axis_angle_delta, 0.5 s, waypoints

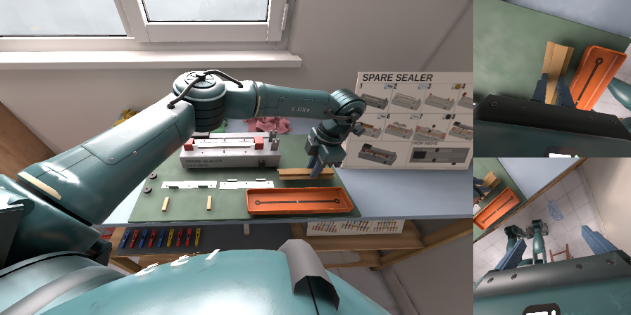R 337 -341 305, 0 1 -100, 0 -100 -1, 110. L 496 -92 49, 1 0 -100, -94 -34 -1, 19. Base. Head 18 45. Camera 107 25 438, 67 22 -71, 31 -95 0

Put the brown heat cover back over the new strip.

right position: 0.0 0.0 0.0
left position: 0.0 6.3 8.8; rotation: 0.16 0.96 -0.23 0.1; gripper: 0.0
base: 0.0 0.0 0.0
head: -0.1 -0.1
